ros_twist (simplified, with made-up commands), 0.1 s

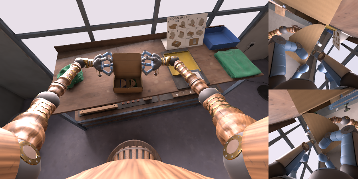R 762 -54 178, -1 100 -4, -37 3 93, 14, tips 0 0 179, 35 0 132, 0 34 132, -34 0 132. L 762 117 178, -1 -100 -4, 36 3 -93, 15, tips 0 0 179, 34 0 132, 0 -34 132, -34 0 132. Base. Head -2 59. Camera 107 -2 862, 52 -2 -86, -3 -100 0

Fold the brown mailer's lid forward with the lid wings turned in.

right_twist: {linear: {x: -0.029, y: 0.041, z: -0.010}, angular: {x: -0.01, y: -0.35, z: 0.02}}
right_gripper: {position: 0.014}
right_thumb: {thumb_x: 0.000, thumb_y: 0.000, thumb_z: 0.000}
right_index: {index_x: -0.001, index_y: -0.010, index_z: 0.008}
right_middle: {middle_x: 0.000, middle_y: 0.000, middle_z: 0.000}
right_ring: {ring_x: 0.000, ring_y: 0.000, ring_z: 0.000}
left_twist: {linear: {x: -0.032, y: -0.043, z: -0.010}, angular: {x: -0.02, y: -0.28, z: 0.00}}
left_gripper: {position: 0.015}
left_thumb: {thumb_x: 0.000, thumb_y: 0.000, thumb_z: 0.000}
left_index: {index_x: 0.000, index_y: 0.000, index_z: 0.000}
left_middle: {middle_x: 0.000, middle_y: 0.000, middle_z: 0.000}
left_ring: {ring_x: 0.000, ring_y: 0.000, ring_z: 0.000}
cmd_vel: {linear: {x: 0.000, y: 0.000}, angular: {z: 0.00}}
head: {pan: 0.00, tilt: 0.00}
